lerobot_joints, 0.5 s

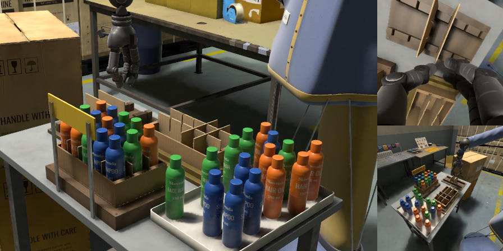R joints 118 9 -114 95 -68 26 -53, 753 96 177, -1 0 -100, -66 -75 0, 12, tips 0 -18 177, 15 17 178, -15 17 178. Torso joints 607. Base. Camera 917 1640 706, -22 -89 -40, -97 23 3
{"j1.pos": 117.5, "j2.pos": 8.6, "j3.pos": -114.4, "j4.pos": 94.8, "j5.pos": -67.7, "j6.pos": 25.5, "j7.pos": -53.3, "grip.pos": 8, "thumb_x.pos": 0.0, "thumb_y.pos": -18.2, "thumb_z.pos": 176.6, "index_x.pos": 15.2, "index_y.pos": 16.7, "index_z.pos": 177.9, "middle_x.pos": -15.2, "middle_y.pos": 16.7, "middle_z.pos": 178.3, "t1.pos": 607.1, "forward.pos": 0.0, "left.pos": 0.0, "turn_left.pos": 0.0}

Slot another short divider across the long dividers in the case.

{"j1.pos": 114.7, "j2.pos": 11.4, "j3.pos": -115.8, "j4.pos": 92.4, "j5.pos": -68.5, "j6.pos": 23.2, "j7.pos": -40.8, "grip.pos": 8, "thumb_x.pos": 0.0, "thumb_y.pos": -18.0, "thumb_z.pos": 176.8, "index_x.pos": 15.2, "index_y.pos": 16.8, "index_z.pos": 177.8, "middle_x.pos": -15.2, "middle_y.pos": 16.5, "middle_z.pos": 178.4, "t1.pos": 606.9, "forward.pos": 0.0, "left.pos": 0.0, "turn_left.pos": 0.0}
